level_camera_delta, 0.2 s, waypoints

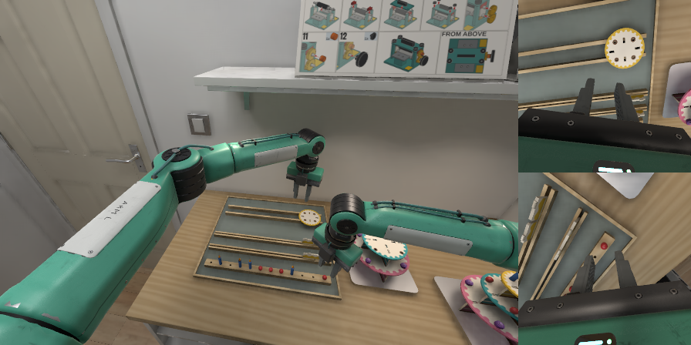R 192 528 314, -1 100 -1, 59 0 -81, 30. L 150 462 543, 0 100 -1, 89 0 -45, 30. Base. Camera 610, 0 55 83, 100 0 0

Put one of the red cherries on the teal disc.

R500535500 L500500500 B500501500
